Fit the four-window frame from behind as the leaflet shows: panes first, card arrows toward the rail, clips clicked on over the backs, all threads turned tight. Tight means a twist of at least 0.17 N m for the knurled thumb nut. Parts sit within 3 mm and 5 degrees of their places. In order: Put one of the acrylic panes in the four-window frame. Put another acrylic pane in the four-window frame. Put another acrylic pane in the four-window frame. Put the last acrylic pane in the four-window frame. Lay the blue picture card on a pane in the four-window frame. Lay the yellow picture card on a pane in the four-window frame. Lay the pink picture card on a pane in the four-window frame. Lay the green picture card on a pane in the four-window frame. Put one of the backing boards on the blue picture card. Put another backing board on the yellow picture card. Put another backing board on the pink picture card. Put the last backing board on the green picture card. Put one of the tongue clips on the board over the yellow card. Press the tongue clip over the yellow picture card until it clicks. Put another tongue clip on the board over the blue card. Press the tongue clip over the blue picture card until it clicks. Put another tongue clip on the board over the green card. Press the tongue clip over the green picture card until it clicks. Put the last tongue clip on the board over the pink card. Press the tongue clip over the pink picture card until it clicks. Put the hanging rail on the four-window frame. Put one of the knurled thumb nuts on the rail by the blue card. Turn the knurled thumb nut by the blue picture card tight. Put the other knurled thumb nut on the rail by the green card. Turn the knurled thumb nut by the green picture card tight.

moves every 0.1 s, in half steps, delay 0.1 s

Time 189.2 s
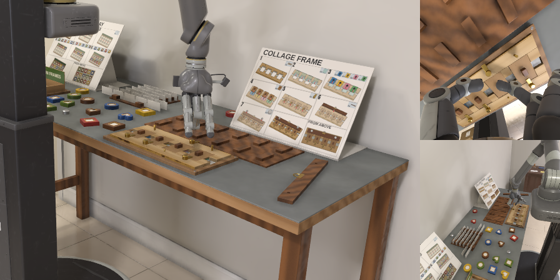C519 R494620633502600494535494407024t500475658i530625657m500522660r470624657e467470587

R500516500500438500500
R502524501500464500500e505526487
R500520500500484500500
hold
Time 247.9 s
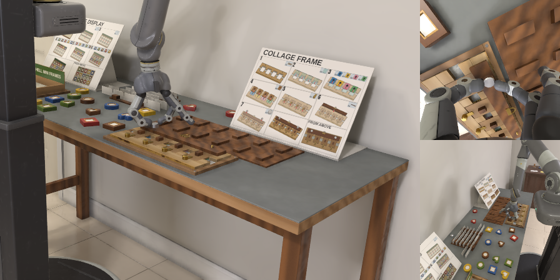C519 R464628660511599503596488526018t500477658i530605670m500518659r470610669e469465632

R502502501498606499500e509518487
R502502501501606498500
R502502501501606498500
R502502501500606500500e505510496
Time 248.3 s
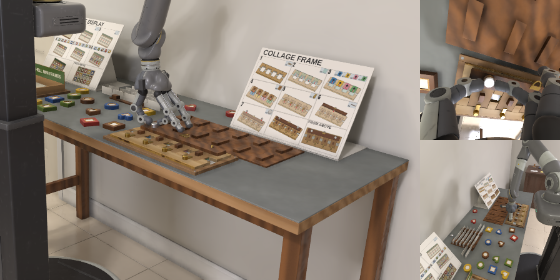C519 R463628660510599493578488439018t500477658i530606670m500518659r470610669e471469629

R502502501500606500500
R502502501500606500500e504508497
R502502501500606500500
R503502499500602500500e501504489
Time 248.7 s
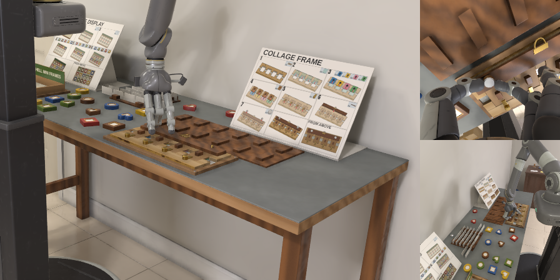C519 R463628660501599488509488401018t500477658i530606670m500518660r470610669e471470628

R503502499500588500500
R503502499500568500500
R503502499500536500500
R502502501500510500500
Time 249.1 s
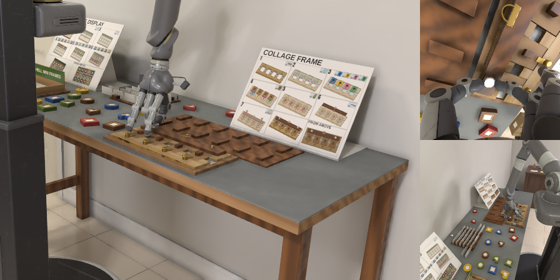C519 R463628660495599489460488409018t500477658i530605670m500518660r470610669e471470627

hold
hold
Rt500501499m500498499r500502499
R500502500500492500500t500499500m500499500r500501500
R500502500500470500500t500498500m500501500e502506496
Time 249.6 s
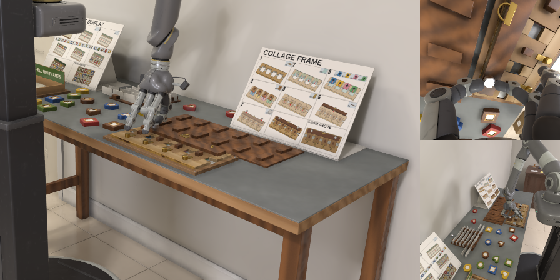C519 R463628660495599489459488410019t500477658i530605670m500519660r470610669e471469627

R501502498500444500500t500497500m500503500
R500502500500418500500t500496500m500504500e503504504
R499500502500400500500
R499500502500392500500i500502499m500503500r500502498e500500504
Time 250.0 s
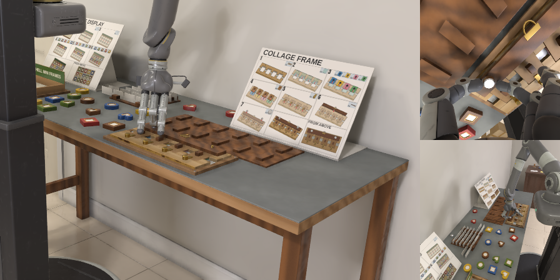C519 R463628660501599488507488401025t500474658i530605670m500522660r470609669e471470627

R502500501500392500500t500499500i500510494r500508494
R501500498500394500500t500501500i500514491r500507495e498496499
R500500500500394500500t500501500i500513490r500514489
R500500500500394500500i500509493r500509492e496492498
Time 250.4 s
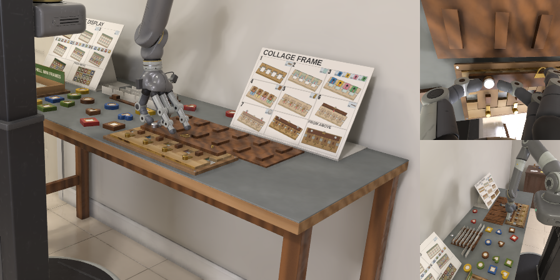C519 R464628660510599492578488439028t500473657i530617663m500524660r470614666e471469628

R500500500500394500500i500506495r500508493
R500498500502392501500
R500498500502392501500e492484507
R500500500500394500500r500505496
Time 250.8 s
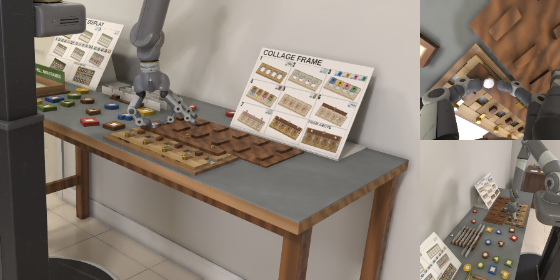C519 R464628660512599502598488517027t500473657i530624658m500524660r470621661e470467630

R501500498500394500500r500505496
R500500500500392500500r500503497
R500500500500392500500
R500500500500394500500
